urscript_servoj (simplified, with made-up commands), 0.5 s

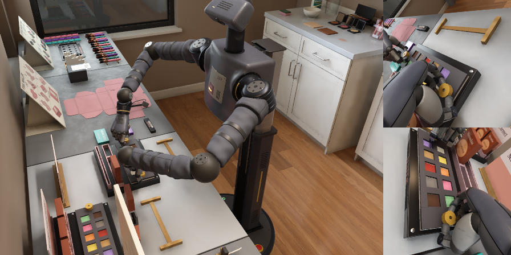R joints 63 63 -90 107 81 -34 -17, 471 -211 39, 0 0 -100, 53 85 0, 11, tips 18 29 106, 18 65 107, 7 44 63, -10 41 57, -22 41 52. L joints 67 29 -88 82 107 -65 -75, 473 45 39, 0 0 -100, 47 88 0, 11, tips 18 -29 106, 18 -65 107, 6 -45 63, -10 -42 56, -22 -41 51. Torso joints 720. Base. Camera 726 1104 1019, -34 -75 -56, -91 41 1
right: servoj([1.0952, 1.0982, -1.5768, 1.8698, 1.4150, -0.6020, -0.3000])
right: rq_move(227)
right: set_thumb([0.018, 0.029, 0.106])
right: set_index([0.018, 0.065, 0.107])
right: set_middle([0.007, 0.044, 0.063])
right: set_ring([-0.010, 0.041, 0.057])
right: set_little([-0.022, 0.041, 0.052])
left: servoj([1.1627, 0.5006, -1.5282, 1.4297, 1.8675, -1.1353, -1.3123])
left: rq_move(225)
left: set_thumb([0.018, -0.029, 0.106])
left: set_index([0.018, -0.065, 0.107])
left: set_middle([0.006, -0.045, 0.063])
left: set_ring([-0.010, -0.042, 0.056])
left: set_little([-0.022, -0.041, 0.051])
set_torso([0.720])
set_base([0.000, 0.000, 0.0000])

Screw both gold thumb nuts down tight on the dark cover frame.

right: servoj([0.6333, 1.0267, -1.1138, 2.0891, 0.5009, -1.0114, 0.9009])
right: rq_move(255)
right: set_thumb([0.019, 0.036, 0.103])
right: set_index([0.019, 0.057, 0.105])
right: set_middle([0.007, 0.045, 0.063])
right: set_ring([-0.010, 0.042, 0.056])
right: set_little([-0.022, 0.042, 0.051])
left: servoj([1.2228, 0.2481, -1.5820, 1.1258, 1.9040, -1.5915, -1.9816])
left: rq_move(255)
left: set_thumb([0.018, -0.035, 0.104])
left: set_index([0.019, -0.058, 0.104])
left: set_middle([0.007, -0.044, 0.064])
left: set_little([-0.021, -0.041, 0.052])
